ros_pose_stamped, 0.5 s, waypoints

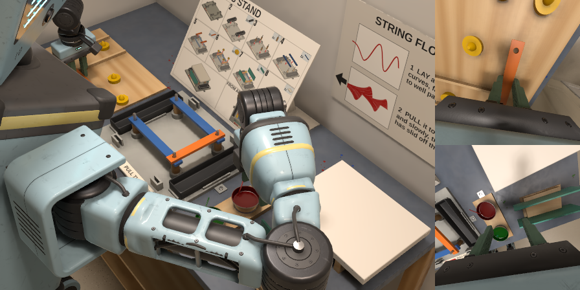R 394 -317 147, 0 0 -100, -33 -94 0, 62. L 433 380 43, 2 9 -100, -100 6 -1, 21. Base. Camera -193 -803 995, 51 51 -69, 71 -71 -1
right_pose: {position: {x: 0.3937, y: -0.3168, z: 0.1472}, orientation: {x: -0.986, y: 0.168, z: -0.001, w: 0.000}}
right_gripper: {position: 0.0622}
left_pose: {position: {x: 0.4334, y: 0.3795, z: 0.0428}, orientation: {x: -0.684, y: 0.728, z: 0.026, w: 0.038}}
left_gripper: {position: 0.0207}
base: {forward: 0.0000, left: 0.0000, turn_left: 0.000}

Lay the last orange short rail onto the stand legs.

right_pose: {position: {x: 0.3936, y: -0.3170, z: 0.1471}, orientation: {x: -0.986, y: 0.168, z: -0.001, w: 0.000}}
left_pose: {position: {x: 0.4393, y: 0.3277, z: 0.0783}, orientation: {x: -0.778, y: 0.627, z: 0.024, w: 0.033}}
left_gripper: {position: 0.0117}
base: {forward: 0.0001, left: 0.0000, turn_left: 0.000}
